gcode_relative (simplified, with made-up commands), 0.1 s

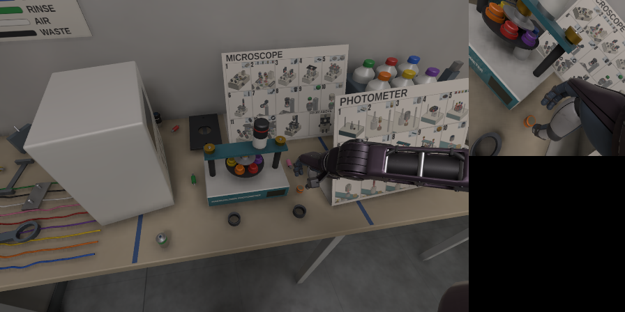R 449 -283 59, 0 0 -100, 99 12 0, 33, tips 13 16 104, 20 61 105, 5 62 105, -9 34 56, -18 33 50. Base. Head -12 48. Camera 128 -19 563, 66 -14 -74, -21 -98 0

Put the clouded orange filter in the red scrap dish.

G91 G1 X0.5 Y0.0 Z-1.5 A0.0 B0.0 C0.0 S31.9
M100 (thumb) 0.0 -5.8 0.0
M100 (index) 0.0 1.6 0.0
M100 (middle) -1.2 1.6 0.0
M100 (ring) 1.0 0.0 1.0
